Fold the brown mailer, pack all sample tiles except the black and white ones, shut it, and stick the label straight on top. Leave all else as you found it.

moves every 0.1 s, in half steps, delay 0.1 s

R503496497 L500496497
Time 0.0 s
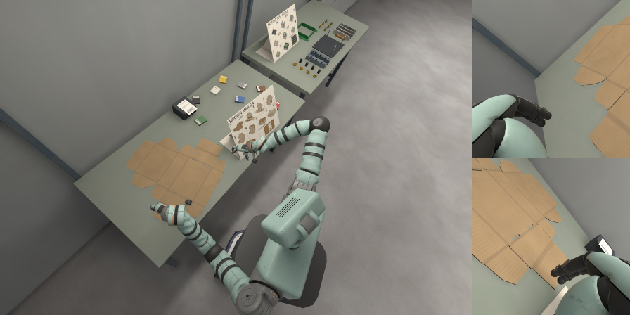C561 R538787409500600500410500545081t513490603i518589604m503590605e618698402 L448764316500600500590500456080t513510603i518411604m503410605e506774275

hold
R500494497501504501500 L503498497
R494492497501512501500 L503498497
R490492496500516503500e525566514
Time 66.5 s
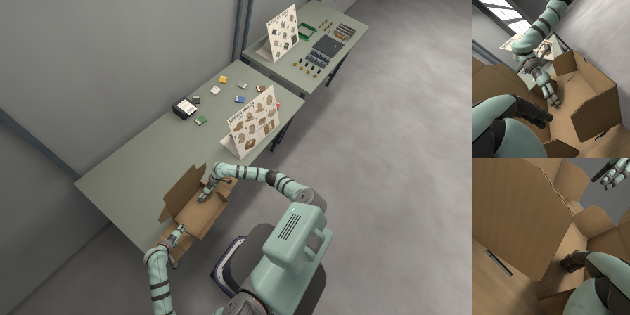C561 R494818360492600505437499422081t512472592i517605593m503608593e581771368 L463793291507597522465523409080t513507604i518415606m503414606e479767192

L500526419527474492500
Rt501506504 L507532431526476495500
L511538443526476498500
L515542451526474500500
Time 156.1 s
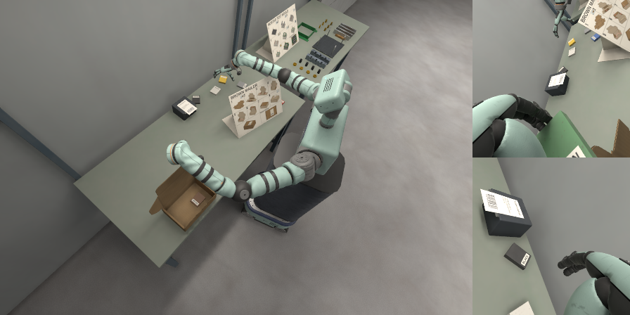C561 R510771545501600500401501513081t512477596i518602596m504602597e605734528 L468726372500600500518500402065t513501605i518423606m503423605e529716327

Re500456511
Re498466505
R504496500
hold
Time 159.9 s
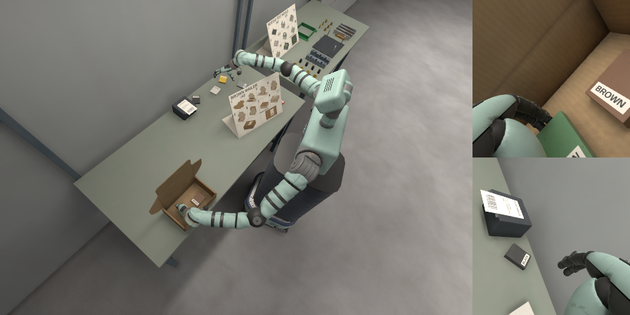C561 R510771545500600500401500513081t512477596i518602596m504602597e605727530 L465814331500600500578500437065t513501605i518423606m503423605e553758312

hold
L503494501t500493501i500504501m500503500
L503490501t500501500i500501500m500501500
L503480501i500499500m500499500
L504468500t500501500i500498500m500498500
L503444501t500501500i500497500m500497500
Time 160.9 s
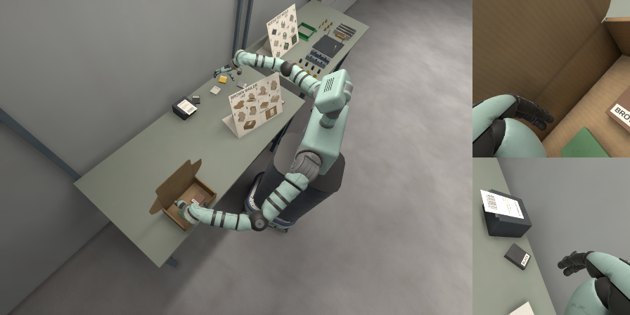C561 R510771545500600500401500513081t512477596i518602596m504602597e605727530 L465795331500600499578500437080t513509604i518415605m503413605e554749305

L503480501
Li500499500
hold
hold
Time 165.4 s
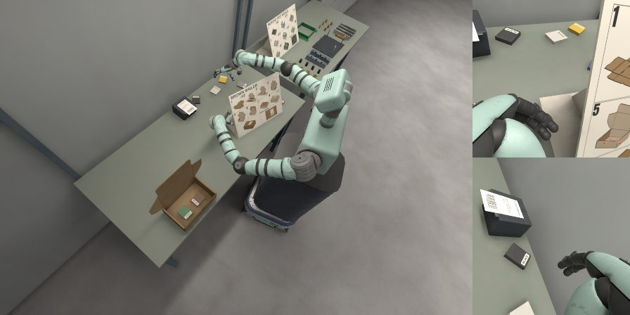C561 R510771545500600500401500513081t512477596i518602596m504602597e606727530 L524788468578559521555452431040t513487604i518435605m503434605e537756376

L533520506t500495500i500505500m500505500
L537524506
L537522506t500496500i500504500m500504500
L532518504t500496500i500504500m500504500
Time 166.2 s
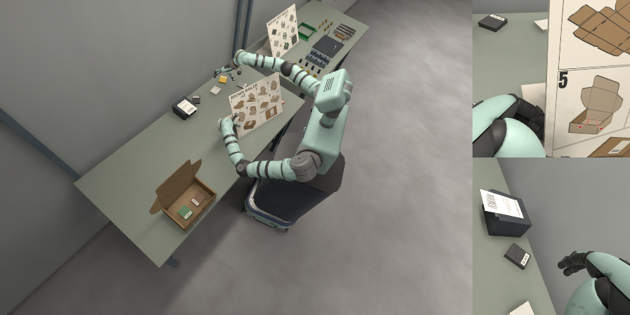C561 R510771545500600500401500513081t512477596i518602596m504602597e606727530 L536797471578559521555452431021t513478604i517444605m503444605e542763376

Lt500496500i500504500m500504500
Lt500496500i500504500m500504500
Lt500496500i500504500m500504500
Lt499496500i500504500m500505500
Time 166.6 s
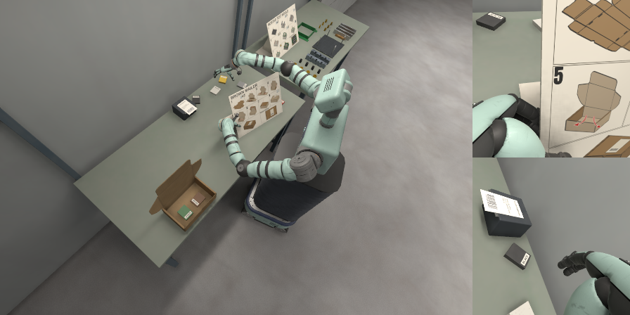C561 R510771545500600500401500513081t512477596i518602596m504602597e606727530 L536797471578559521555452431012t513473604i517449605m503449605e542763376

Lt499496500i500504500m500505500
Lt500496500i500504500m500505500
Lt500495500i500504500m500505500
Lt500495500i500505500m500505500
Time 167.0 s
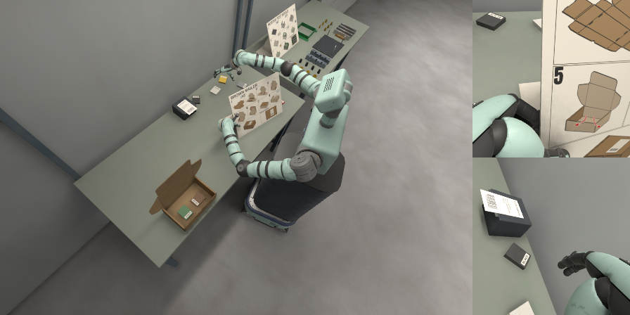C561 R510771545500600500401500513081t512477596i518602596m504602597e606727530 L536797471578559521555452431002t513469605i517454605m503454605e542763376

Lt500495500i500505500m500500499
Lt500495498i500502499m500502499
Lt501487494i499507496m500504497
L504498498t502480491i499512494m501507497
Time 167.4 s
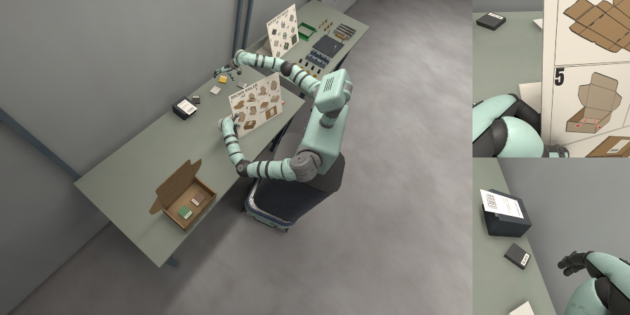C561 R510771545500600500401500513081t512477596i518602596m504602597e606727530 L536797471578559521555452431000t513467604i517455605m503455605e542763376

Lt503480490i499513493m501507496
L503496497t503480491
Lm500507497
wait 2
L503498488500498500500
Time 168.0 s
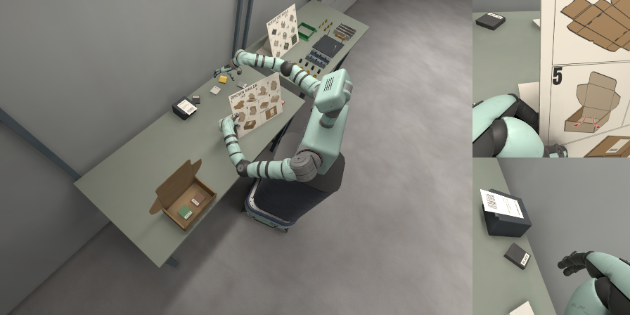C561 R510771545500600500401500513081t512477596i518602596m504602597e606727530 L537797471578559521555452431000t512466604i515456604m504456605e542763375

L507498475
L510496461500496500500
L512496451500494500500
L514498446499494498500
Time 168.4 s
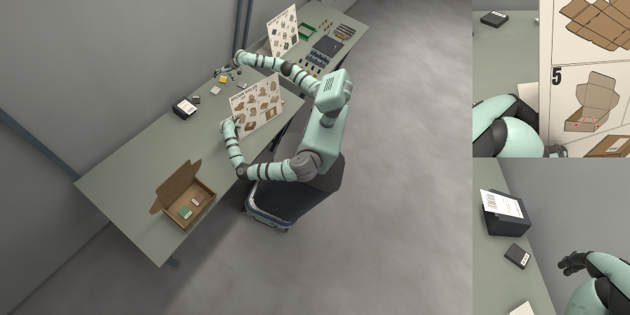C561 R510771545500600499401500513081t512477596i518602596m504602597e606727530 L538797465577559523557452433000t512466604i515456604m504456605e542766367

L515498444499494498500e510518446
L511496445500496500500
L507496445502496499500
L504498444501494497500
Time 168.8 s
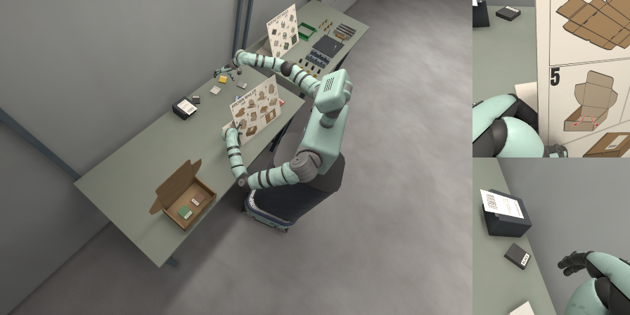C561 R510771545500600499401500513081t512477596i518602596m504602597e605727530 L541797453576559527560452436000t513466604i515456604m503456605e544769353

L502498445499494498500
L498498444500496500500
L494496446500496500500t502480491
L495496448499494498500
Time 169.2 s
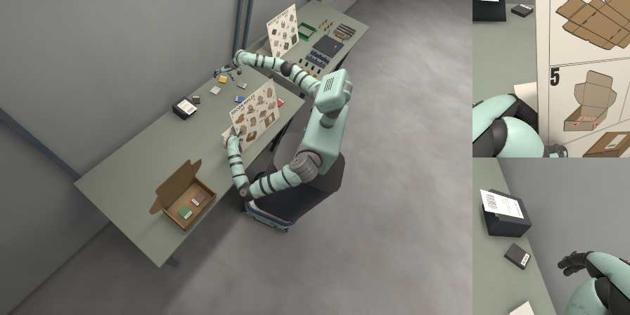C561 R510771545500600499401500513081t512477596i518602596m504602597e605727530 L540797441575559530563453438000t513466604i515456604m504456605e546769341

L494498450499494498500
L495498459
L497498468500498500500
L499498483
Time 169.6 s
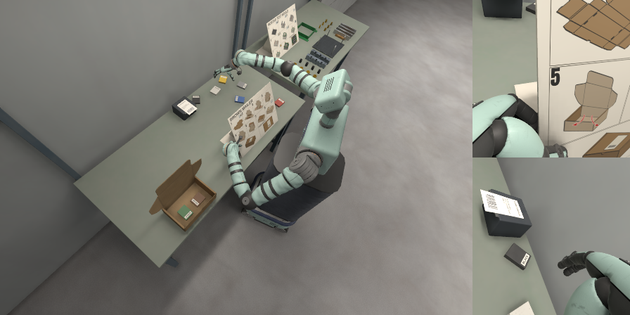C561 R510771545500600500401500513081t512477596i518602596m504602597e605727530 L539797432574559533565452441000t512466604i515456604m503456605e548768332

hold
hold
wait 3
L500498500
hold
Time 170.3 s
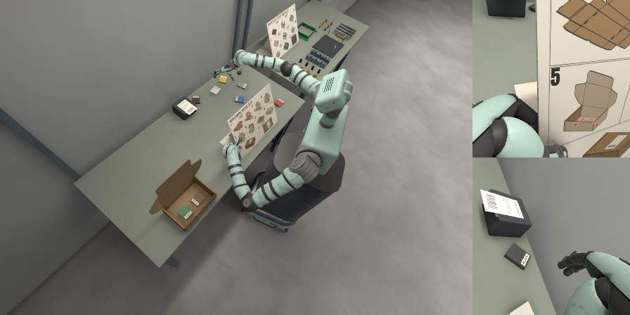C561 R510771545500600500401500513081t512477596i518602596m504602597e605727530 L539797431574559533565452441000t512466604i515456604m504456605e548767332

hold
R537514500494500501500 Lt501485494i502510496m500505498
R572532500486500502500 Lt500495498i501503499m500502499
R583546501484500503500 L502496499t500501500i499499500m500499500
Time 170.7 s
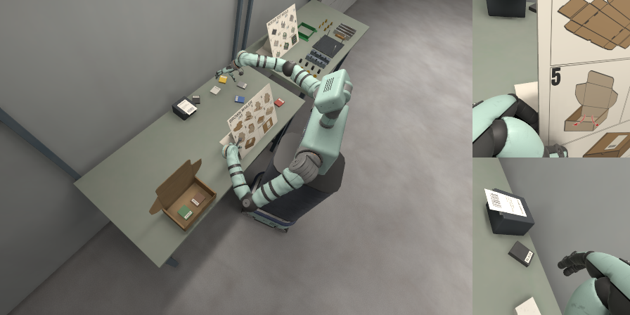C561 R517775545500600495401500513081t512477596i518602596m504602597e614729534 L539798430574559533565452441000t513467604i517456605m503456605e548767332

R581558500486500502500 Lt500501500i498499500m500498500
R580560499486500502500 Lt500501500i499498500m500498500
R578558499486500502500 L497496497t500502500i499498500m500498500
R572564500486500502500 L485486491t500506500i499494500m500493500e496496502
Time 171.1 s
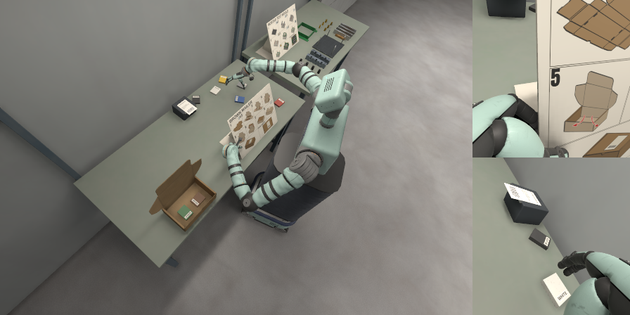C561 R535788545498599485401500513081t512477596i518602596m504602597e631734539 L538797430574559533565452441003t512469604i515453605m503454605e548767332

R558566499485500500500 L475474487t500513499i501488500m500488500e490488498
R535540500 L467470484t500516500i502483501m500487500e483480496
R513512499 L461468480t500518500i502481500m500485500e481476495
L463462479501502502500t500518500i502481500m500484500e481474495
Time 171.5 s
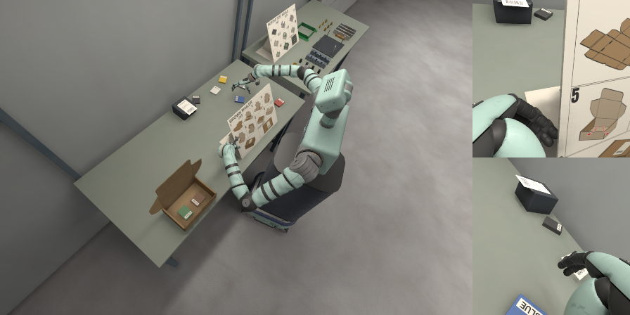C561 R543798545497597478401500513081t512477596i518602596m504602597e637738539 L531792427574559533565452441034t512485604i516437605m503439605e545763331

L467454475500504504500t501518500i502481500m500481501e481470491
L476438465499510513500t501517500i501484500m500479500
L486424458499516522500t501515499i501488500m500482500
L496448471500512515500t500509499
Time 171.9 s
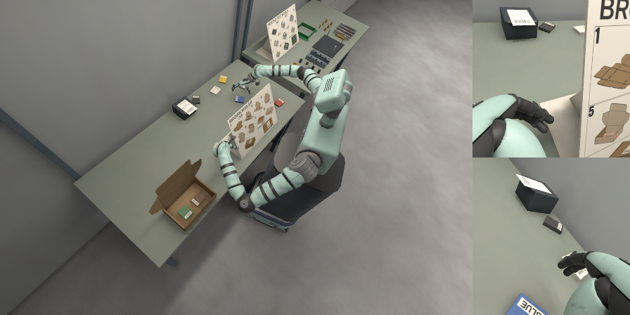C561 R543798545498597478401501513081t512477596i518602596m504602597e637738539 L525779420569566528565458437078t513506604i518415605m503415606e541754326

Li500497499
L501496497
hold
R501500497t500502502i500498502m500497502
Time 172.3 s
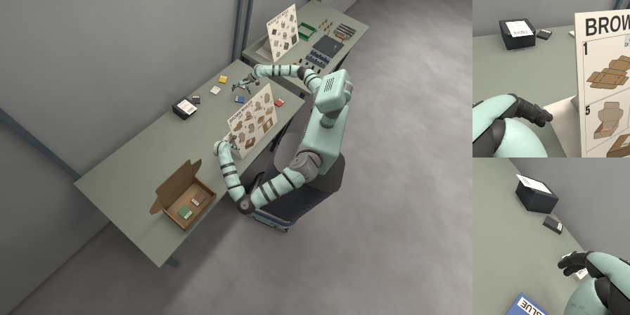C561 R543798545498597478401501513081t512477596i518602596m504602597e637738539 L525777419569568527565460435080t513510603i517415605m503411606e540753325

R500518500t500508505i500493505m500492505
R501538502500498500500t500512507i500489507m500488507
R498542501i500487507m500488506
R498540501t501507503i500487505m500488503
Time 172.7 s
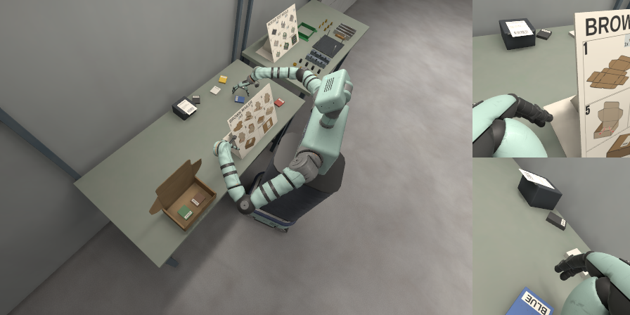C561 R542805545498597477401501512081t512487602i518592603m504591604e635743537 L525777419569567527565460435080t513510603i517415606m503411606e540753325

R500536500501500502500t500505502i500488503m500489501
R501530497t500509502i500492501m500489500
R503526497t500509501i500494500m500494500
R502524499i500495500m500494501e489510494
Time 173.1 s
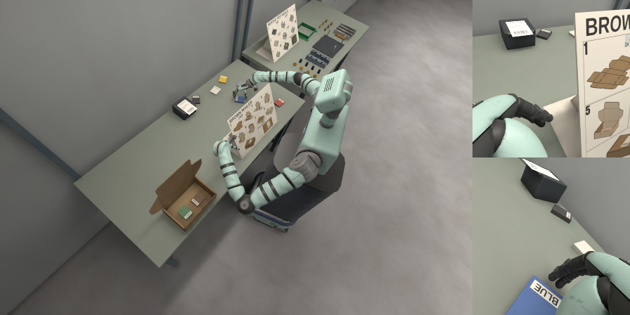C561 R542813545497597477401500512071t513496604i518580605m504579605e633748535 L525777419569567527565460435080t513510603i517415606m503411606e540753325

R502514499t500505500i500495500m500499500e490504496
Ri500498500m500499500
Rt500509502i500496501m500498500
Rt500514502i500493501m500496500
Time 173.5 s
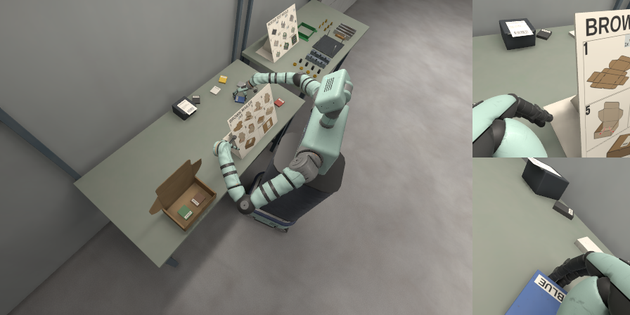C561 R542815546497597478401500512067t513499605i518578605m504578605e633748534 L525777419569567527565460435080t513510603i517415606m503411606e540753325

Rt500516501i500491501m500495500 L502498499
hold
R501494497t500514500m500495500
R501478497
R500456500
R499438503500506500500
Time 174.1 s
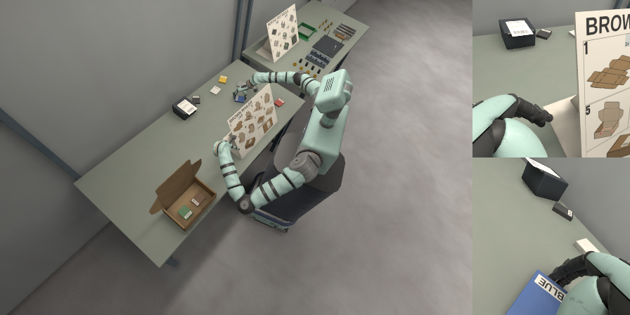C561 R542811546497597478401500512066t512500605i518578606m504578605e634745536 L525777419569567527565460435080t513510603i517415606m503411606e540753325

R494430507500514500500
R481422521500524500500
R466418536500530500500
R457420547500534500500
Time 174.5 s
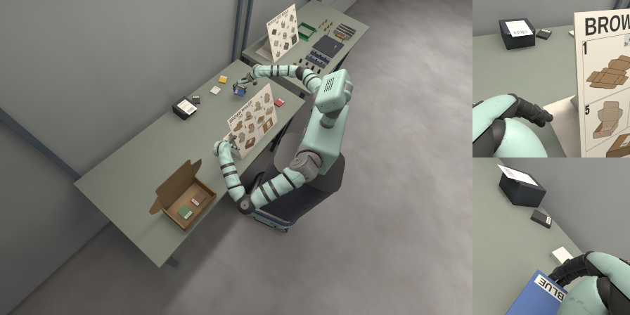C561 R537795551494597479404500529066t512500605i518578606m504578605e633736539 L525777419569567527565460435080t513510603i517415606m503411606e540753325

R453422553500536500500
R453422553500536500500
R456420549501536502500
R458418549503536501500
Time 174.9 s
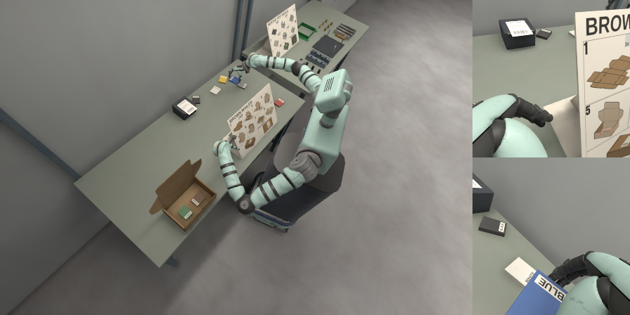C561 R527778563488597480416501554066t512500605i518578606m504578605e622729538 L525777419569567527565460435080t513510603i517415606m503411606e540753325

R460424543502532499500t502514501
R475452524502520499500
R493482505
R502494499
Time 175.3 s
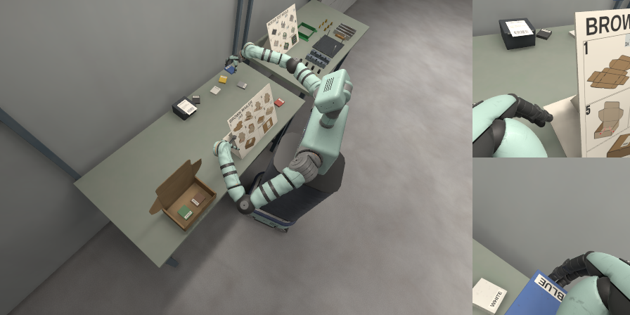C561 R521768569486598483425501566065t513500605i518578606m504578605e614724535 L525777419569567527565460435080t513510603i517415606m503411606e540753325

R504496498501500502500
hold
hold
hold
B500505505
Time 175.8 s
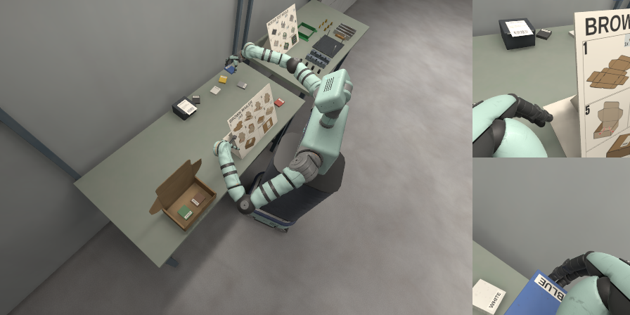C561 R521768569485597483425500566065t513500605i518578606m504578605e615724535 L525777419569567527565460435080t513510603i517415606m503411606e540753325

B500515513
B500526521
Rt500513501 B500535529
B500544537
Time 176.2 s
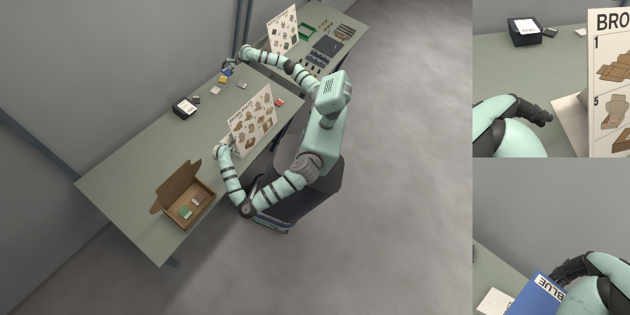C561 R510769557486597482422500563065t513500605i518578606m504578605e602724524 L522777407567568530568459439080t513510603i517415606m503411606e542753309

B500552543
B499557548
B499561552
B499565555
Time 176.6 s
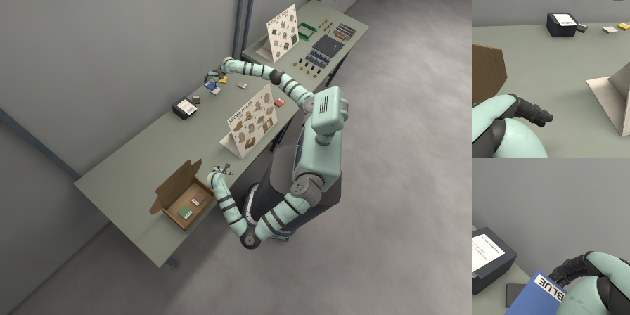C561 R481769515489597481414500551066t513500605i518578606m504578605e577724495 L514777368563567539576459448080t513510603i517415606m503411606e548753273

B499566556
B498564555
B498561552
B499557548
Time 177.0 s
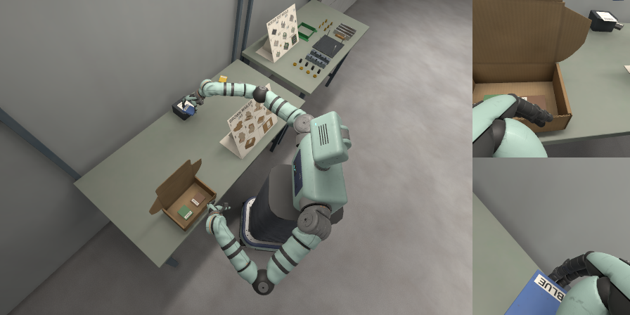C561 R455768459492598479407500536066t513500605i518578606m504578605e553724457 L512777320555567549583460462080t513510603i517415606m503411606e562753233

B500552543
B500544537
B500535530
B500525521
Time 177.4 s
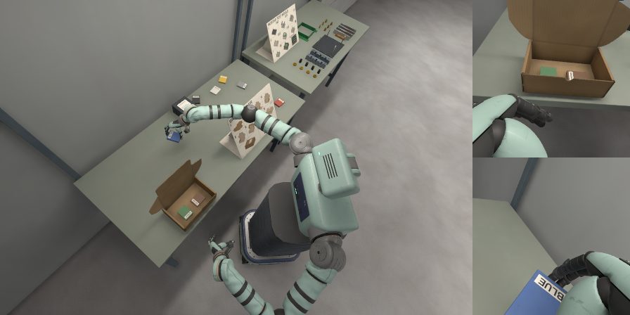C561 R442768415495598479403500523066t513500605i518578606m504578605e540724428 L516777284548567556587460473080t513510603i517415606m503411606e575753207

B500515512
hold
hold
hold
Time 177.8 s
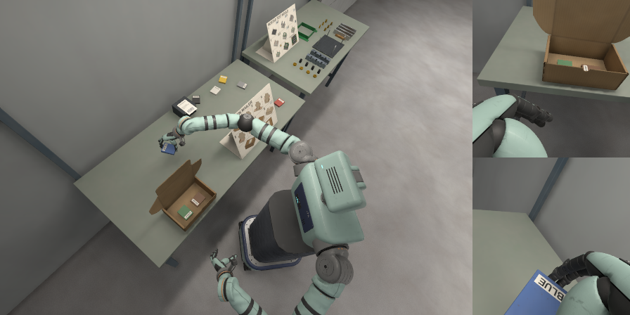C561 R440768405496598478402500520066t513500605i518577606m504578605e538725422 L518777276547567557588460476080t513510603i517415606m503411606e578753203

hold
Rt499514500
hold
hold
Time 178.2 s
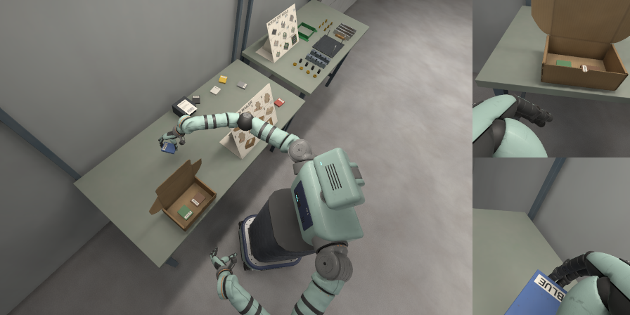C561 R440768405496597478402500520065t512500605i518578606m504578605e538724422 L518777277547567557588460476080t513510603i517415606m503411606e578753203

hold
R515454490500502500500
R527412475500506500500
R537400462500508500500
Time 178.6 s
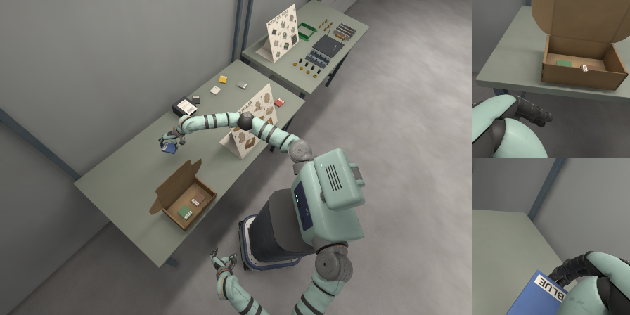C561 R442762404495597478402500522065t512500605i518577606m504578605e540720425 L518777277547567557588459476080t513510603i517415606m503411606e578753203

R544404453500506500500t502513501i499491500m500494500
R549412445500506500500
R551420441498508500500
R553428438498508498500
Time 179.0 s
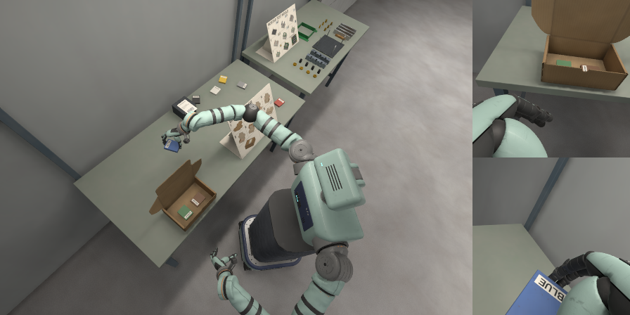C561 R451743393493597479404499528065t513499605i517577605m504577605e543711429 L518777277547567557588460476080t513510603i517415606m503411606e578753203

R556434432500508498500
R559444426500508498500
R561452422500508498500
R564462419500508500500
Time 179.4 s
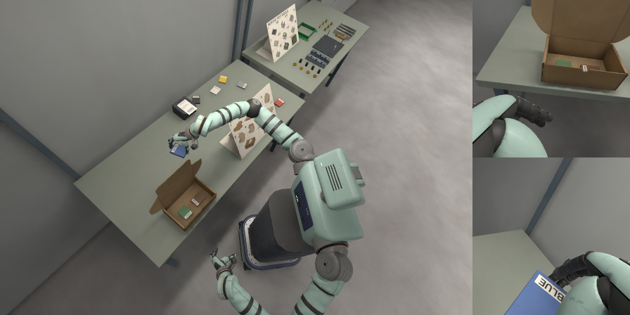C561 R463730378492597479406500534065t513499605i517577605m504577605e543703427 L518777277547567557588460476080t513510603i517415606m503411606e578753203

R564476415498508500500
R564494413498508498500
R562510415500508498500t500515501m500496500
R557534420500508498500
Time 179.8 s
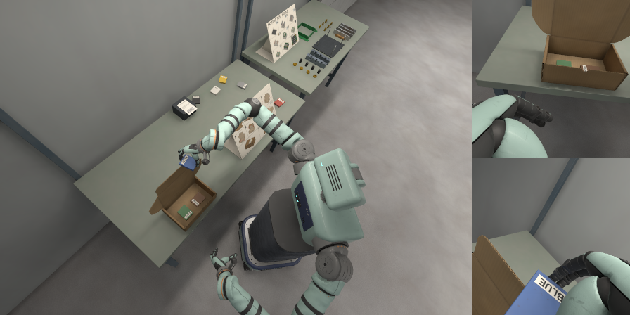C561 R476727359490597479408500540065t513499605i517577605m504577605e539699421 L518777277547567557588460476080t513510603i517415606m503411606e578753203

R550554431500510498500
R536574446500510500500
R524588463498510500500
R514596480498510498500
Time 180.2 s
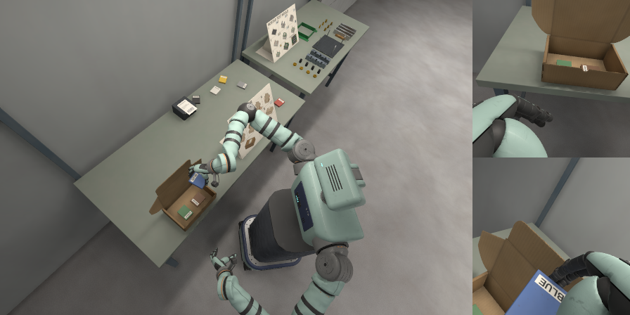C561 R485742345489597480412499547065t513500605i517577605m504578605e533703413 L518777276547567557588460476080t513510603i517415606m503411606e578753203

R503600494500510500500
R495600507500510500500
R490598517500512500500
R483598524500512500500
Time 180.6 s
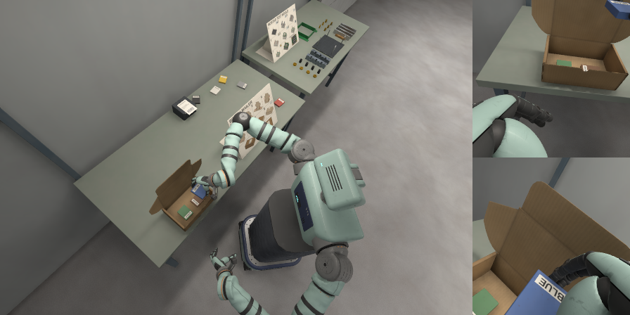C561 R485765344488598481416500554065t513500605i517577605m504578605e531715411 L518777276547567557588460476080t513510603i517415606m503411606e578753203

R481596528498512500500t499514501i500491501m500495500
R483594526500510502500
R488590521500508502500
R494588513e503550488
